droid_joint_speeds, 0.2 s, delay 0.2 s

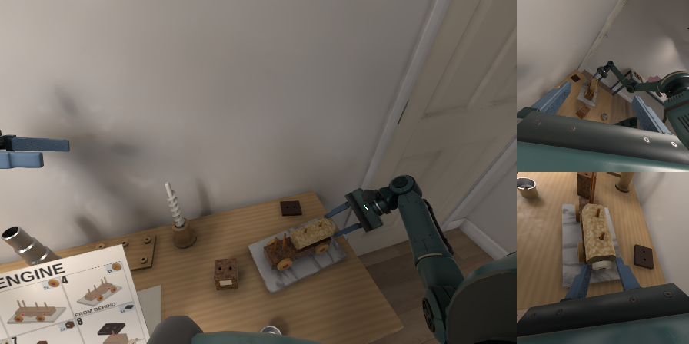R joints 15 26 20 67 66 -100 52, 446 -357 858, 19 73 -65, 92 11 38, 46. L joints 44 41 -13 88 -61 89 -31, 491 199 1212, 3 -96 -27, -91 -14 39, 110. Torso joints 496. Base. Head -17 41. Camera 110 -25 1432, 72 -22 -66, -29 -96 0

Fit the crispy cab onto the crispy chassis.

[0.01, 0.13, 0.06, 0.09, 0.09, -0.16, -0.03, 0.58, 0.00, 0.00, 0.00, 0.00, 0.00, 0.00, 0.00, 0.00, 0.000, 0.000, 0.000, 0.00, 0.00, 0.00]
